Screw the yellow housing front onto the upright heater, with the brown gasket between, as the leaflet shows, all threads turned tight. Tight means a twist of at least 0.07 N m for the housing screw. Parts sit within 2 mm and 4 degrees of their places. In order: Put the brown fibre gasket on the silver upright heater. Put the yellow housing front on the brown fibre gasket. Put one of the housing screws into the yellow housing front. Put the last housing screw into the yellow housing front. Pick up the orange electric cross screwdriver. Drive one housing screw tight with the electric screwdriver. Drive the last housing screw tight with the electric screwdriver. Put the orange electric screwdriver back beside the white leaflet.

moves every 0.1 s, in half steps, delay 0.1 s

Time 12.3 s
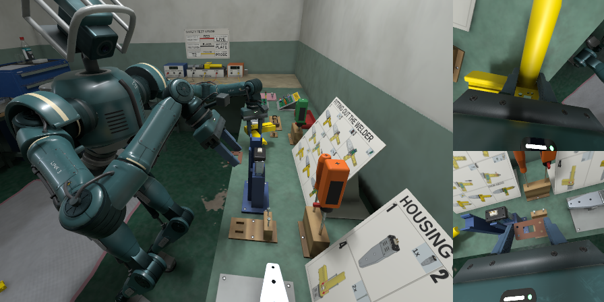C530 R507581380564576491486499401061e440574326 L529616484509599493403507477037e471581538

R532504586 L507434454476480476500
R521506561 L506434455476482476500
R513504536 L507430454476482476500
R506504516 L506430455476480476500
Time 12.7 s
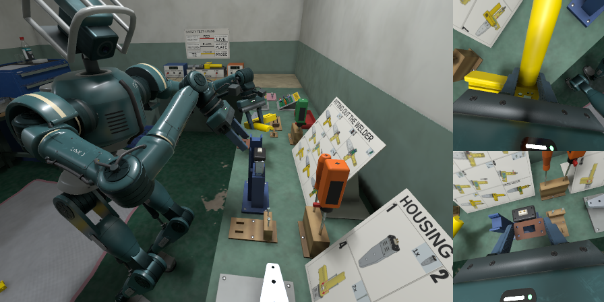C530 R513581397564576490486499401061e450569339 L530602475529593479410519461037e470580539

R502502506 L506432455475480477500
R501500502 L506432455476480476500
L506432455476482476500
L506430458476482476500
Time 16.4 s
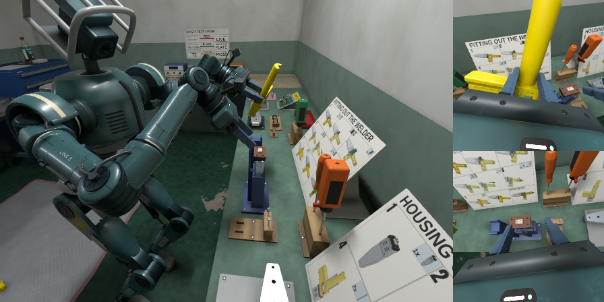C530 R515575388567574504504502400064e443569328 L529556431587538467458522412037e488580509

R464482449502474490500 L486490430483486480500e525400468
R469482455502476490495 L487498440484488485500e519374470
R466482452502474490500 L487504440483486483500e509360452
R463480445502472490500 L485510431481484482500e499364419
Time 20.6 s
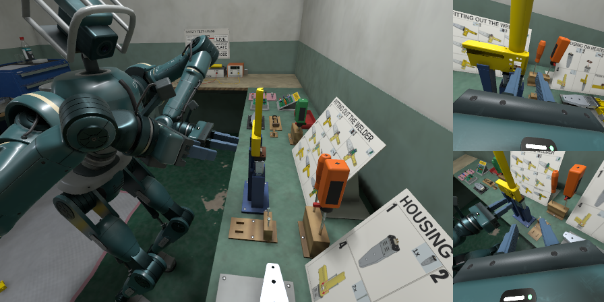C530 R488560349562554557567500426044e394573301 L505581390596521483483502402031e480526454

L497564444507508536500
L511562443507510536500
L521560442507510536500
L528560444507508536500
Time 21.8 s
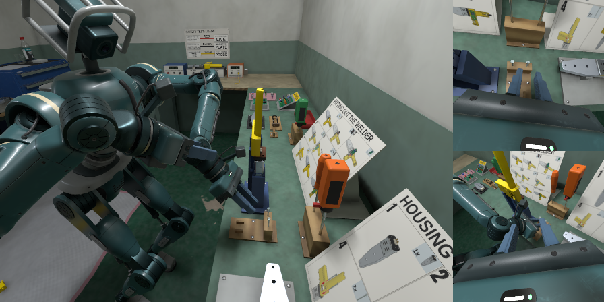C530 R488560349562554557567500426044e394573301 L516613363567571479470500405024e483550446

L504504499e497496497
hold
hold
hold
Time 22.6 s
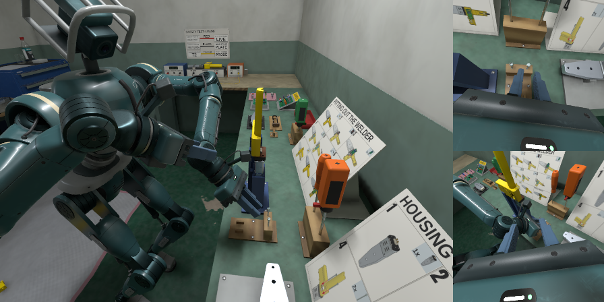C530 R488560349562554557567500426044e394573301 L519617363567571479470500405020e482552445

L524528495
L517520496
L509510498
hold
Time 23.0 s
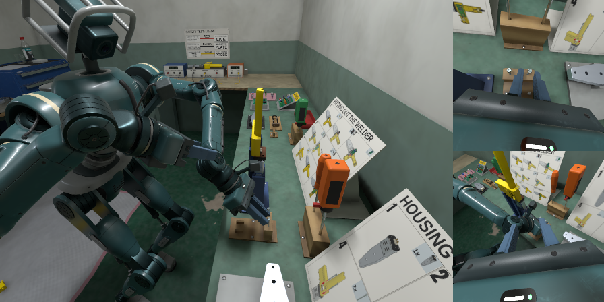C530 R488560349562554557567500426044e394573301 L524623362567571479470500405020e482557443

L502500499
L500500500500500500480
hold
hold
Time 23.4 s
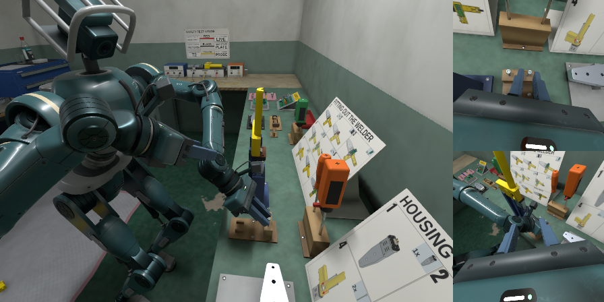C530 R488560349562554557567500426044e394573301 L525623361567571478470500405015e482558443

hold
hold
hold
L500480500
L502458499
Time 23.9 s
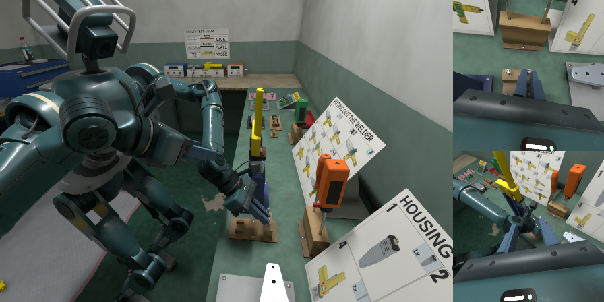C530 R488560349562554557567500426044e394573301 L525623361567571478470500405008e482557443

L502440499
L498432501
L490428506
L478430514500504500500
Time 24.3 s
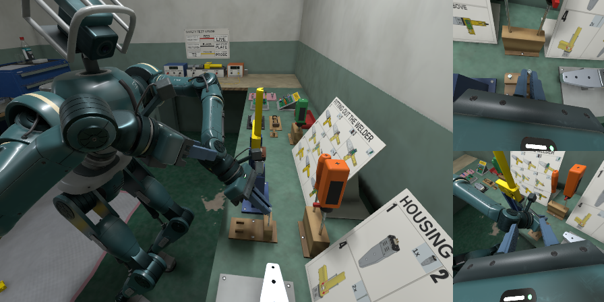C530 R488560349562554557567500426044e394573301 L525612361567571478470500405008e482551445

L457436527500510500500
L442440540500512500500e512438553
L436442545500514500500
L439442548501516502500
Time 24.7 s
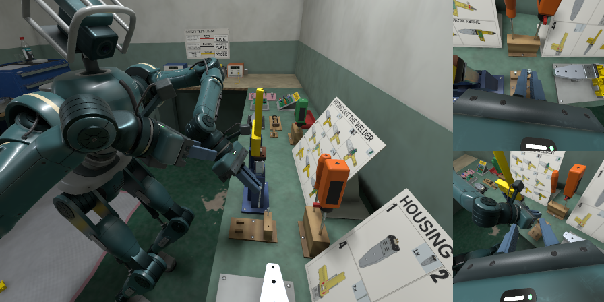C530 R488560349562554557567500426044e394573301 L516597367566570474464500407008e485539453

L448436553501520502500
L460430558500524500500
L476428558500528500500
L487426559501532502500
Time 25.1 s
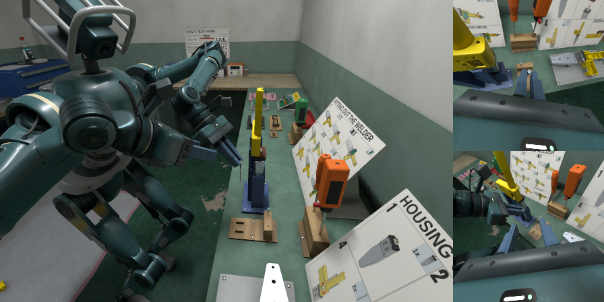C530 R488560349562554557567500426044e394573301 L505584378562570465451500413008e486529469

L496424559501534502500e497474609
L503422561500534500500e491482609
L508426562500534500500e490496607
L518432561500536500500
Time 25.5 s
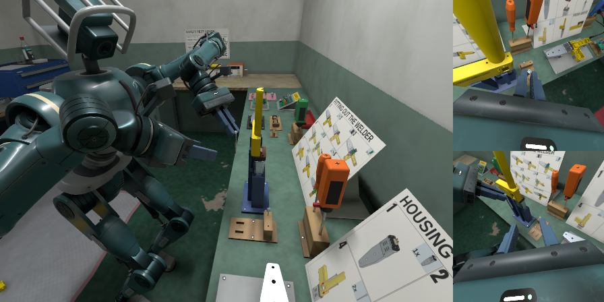C530 R488560349562554557567500426044e394573301 L503567391552570451431500427008e486523492

L536442559500536500500
L553458555500534500500
L561478543500528500500
L560494530500524500500
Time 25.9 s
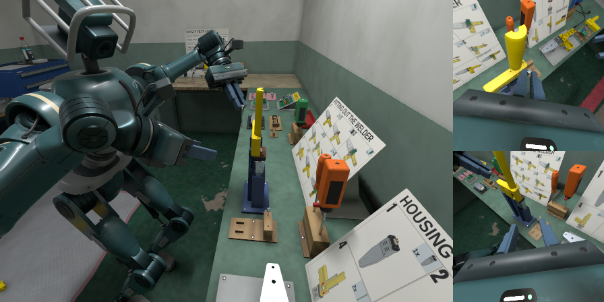C530 R488560349562554557567500426044e394573301 L510555403537570440415500447008e484528510

L543506513
L523512499502504499500
L509510495
L505506496
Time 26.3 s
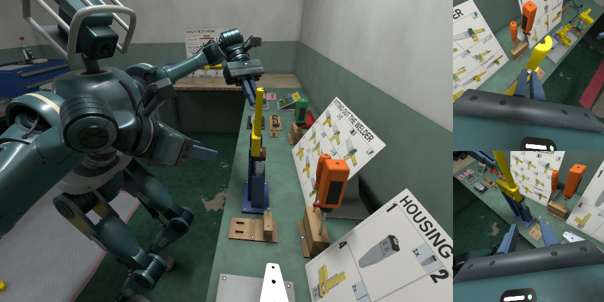C530 R488560349562554557567500426044e394573301 L519555407530571436410500457008e485533513

hold
hold
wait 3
L502506496
L502510490497500500500
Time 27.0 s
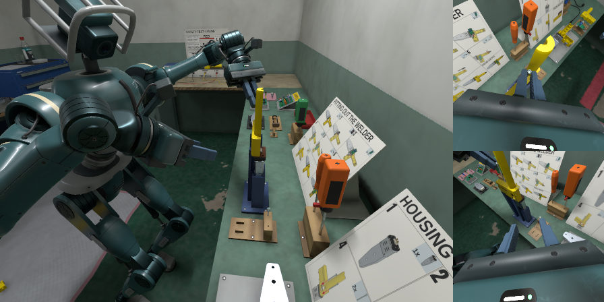C530 R488560349562554557567500426044e394573301 L520556406531571436410500457008e485533513

L502512490
L501510492
L500510497
L500508500
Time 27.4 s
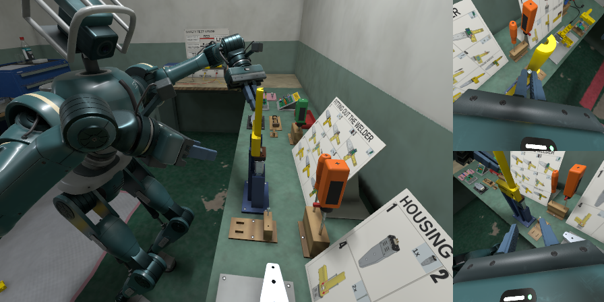C530 R488560349562554557567500426044e394573301 L520558405531570435410500457008e486534512

L501508502
L500506500
L500506500
hold
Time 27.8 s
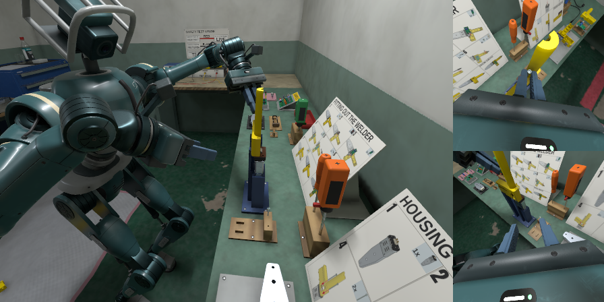C530 R488560349562554557567500426044e394573301 L520560404531570435410500457008e486535512

hold
hold
L500514500
L500530500
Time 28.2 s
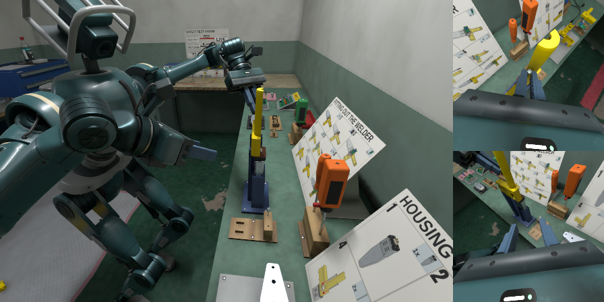C530 R488560349562554557567500426044e394573301 L520560405531570435410500457008e486535512

L500538500
L500538500e501508504
L500536500
L500532500
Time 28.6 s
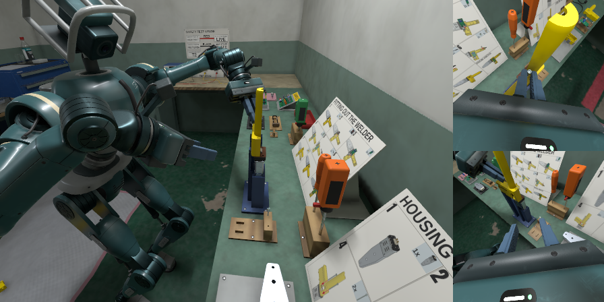C530 R488560349562554557567500426044e394573301 L520568404531570435410500457008e487538513

L500522500
hold
hold
hold
R511518506498502501496 L500500500500500500510
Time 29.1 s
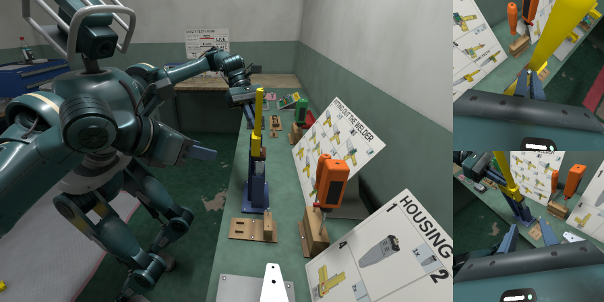C530 R488560349562554557567500426044e394573301 L520572404531570435410500457008e487539513

R522540513495506504489 L498496501500500500508
R533564519495510507500 L495486512
R541578523494512508491 L487474525
R546588526494514508500 L478466530499496498500
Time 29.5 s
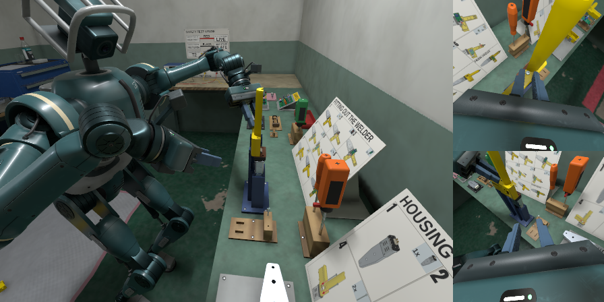C530 R492568352563557553564500423033e396575302 L520571405531570435410500457016e487539514

R548588527494514508500 L471466528497492497507
R546590526495514510500 L468476518496482495500
R548588525494514508500 L470486508493472492513
R548588525494514508500 L469492498491466492500
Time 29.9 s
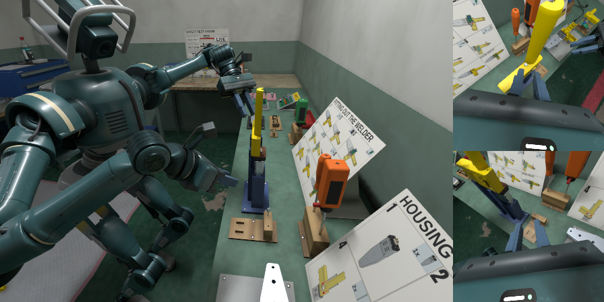C530 R502587358563564544556501417024e404581305 L514564411537568436413501451023e483536520

R546588526492514509500 L465494496489466491505e497472481
R545584524494512508500 L464496495489466491500e501470470
R545576524495510507500 L464496495489466491506e503468460
R537556518 L464496495491466492500
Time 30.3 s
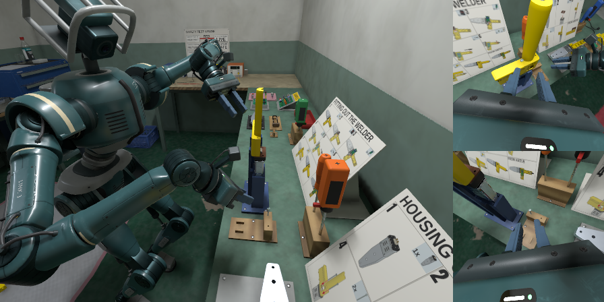C530 R512606363563570534549500413024e413588311 L507563411556560443428502431034e482530516

R527534513 L465496499491466492500
R517520507 L469496498491472492500
R510510505 L477498498495480494504
R505506503 L486500499497486497500
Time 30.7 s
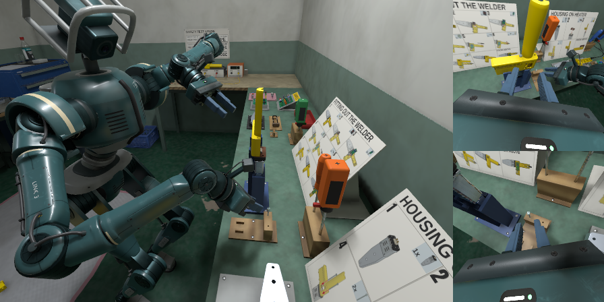C530 R518615366562571532547499411024e418592316 L499562410572552455446501416040e484524506

L489500499497490497500
R501502502
L497500500500498500500
hold
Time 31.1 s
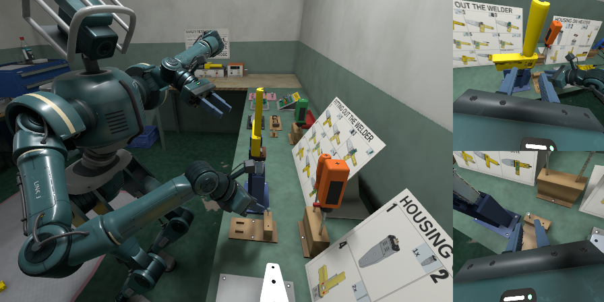C530 R519616367563571532546499411024e419593317 L497562410577550459453500412044e484523500

hold
hold
R511510504500500500497
R521522509500502500496
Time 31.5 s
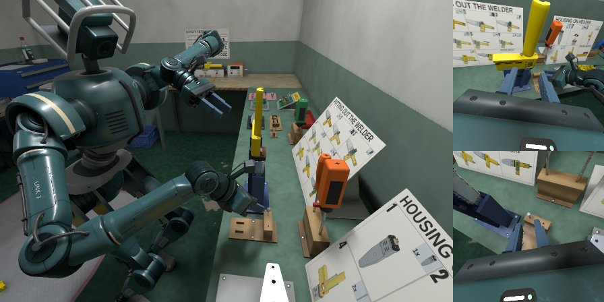C530 R519616367563571532546499411024e419593317 L497562410577550460453500412044e484522500

R526530512 L500500500
R526530512
R522526510
R517518507
